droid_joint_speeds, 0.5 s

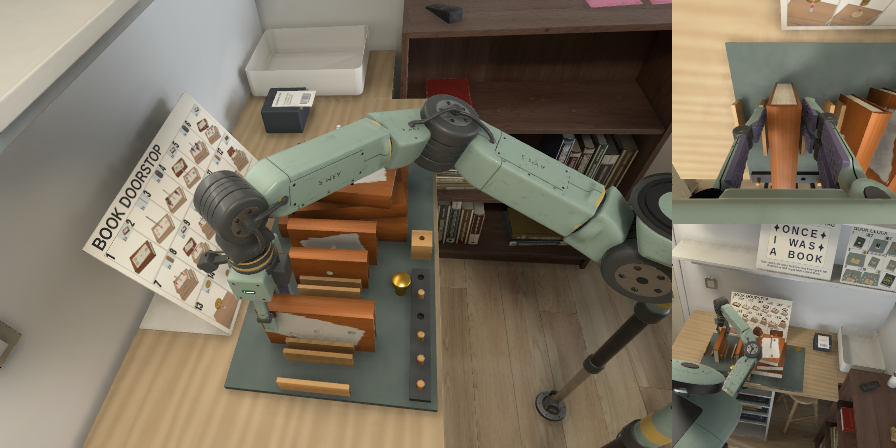R joints 8 109 -84 75 -73 101 49, 723 305 978, 0 0 -100, 35 -94 0, 46. Torso joints 607. Base. Camera 424 522 1570, 37 -53 -76, -88 -47 -10

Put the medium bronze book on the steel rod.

[0.00, 0.00, 0.00, 0.00, 0.00, 0.00, 0.00, 1.00, 0.000, 0.000, 0.000, 0.000]
